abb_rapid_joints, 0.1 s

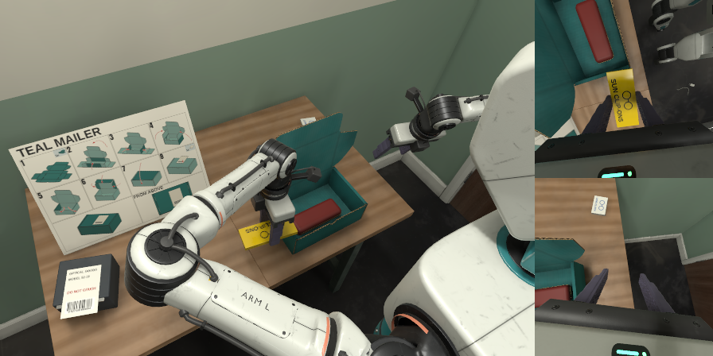R joints 104 50 -108 117 70 -76 84, 502 -232 145, 40 -10 -91, -23 -97 0, 72. L joints 109 44 -114 110 99 -76 -33, 428 194 129, 0 0 -100, -100 10 0, 53. Torso joints 364. Base. Camera 44 428 890, 54 -31 -78, -45 -89 4
T_ROB_R: MoveAbsJ [104.1,50.0,-108.1,117.2,70.4,-76.1,83.9], vmax, fine, tool0;
T_ROB_R: g_MoveTo 72.4;
T_ROB_L: MoveAbsJ [109.0,43.8,-113.7,110.3,99.4,-76.1,-33.1], vmax, fine, tool0;
T_ROB_L: g_MoveTo 53.2;
Set_torso [364.1];
Set_base [0.0,0.0,0.0];

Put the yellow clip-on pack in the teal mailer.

T_ROB_R: MoveAbsJ [104.2,50.1,-108.1,117.3,70.5,-76.0,83.8], vmax, fine, tool0;
T_ROB_L: MoveAbsJ [107.4,35.1,-111.9,105.9,100.8,-74.9,-26.0], vmax, fine, tool0;
T_ROB_L: g_MoveTo 47.3;
Set_base [0.1,0.1,0.0];
